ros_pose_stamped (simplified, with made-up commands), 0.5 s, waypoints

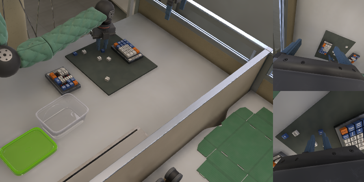R 577 68 44, 0 -1 -100, 46 89 -1, 25. L 821 260 285, 0 0 -100, 0 -100 0, 110. Camera 1389 -926 1088, -35 60 -72, 78 61 13
right_pose: {position: {x: 0.5766, y: 0.0679, z: 0.0441}, orientation: {x: -0.238, y: -0.971, z: 0.003, w: 0.000}}
right_gripper: {position: 0.0247}
left_pose: {position: {x: 0.8209, y: 0.2600, z: 0.2849}, orientation: {x: 1.000, y: 0.000, z: -0.001, w: 0.000}}
left_gripper: {position: 0.1100}

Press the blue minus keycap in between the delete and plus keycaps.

right_pose: {position: {x: 0.5774, y: 0.0792, z: 0.0414}, orientation: {x: -0.245, y: -0.970, z: 0.003, w: 0.001}}
left_pose: {position: {x: 0.8202, y: 0.2590, z: 0.2858}, orientation: {x: 1.000, y: 0.000, z: -0.001, w: -0.001}}
